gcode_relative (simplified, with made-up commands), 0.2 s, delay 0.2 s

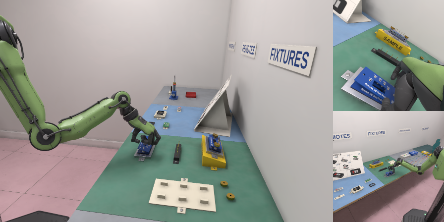R 528 -318 39, 1 9 -100, 74 -67 -5, 30, tips 16 16 107, 16 78 108, 6 43 74, -10 40 66. Base. Camera 124 -1067 475, 53 79 -31, 84 -55 4

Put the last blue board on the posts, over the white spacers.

G91 G1 X-0.2 Y-0.1 Z-4.2 A0.0 B-0.9 C0.1 S29.9
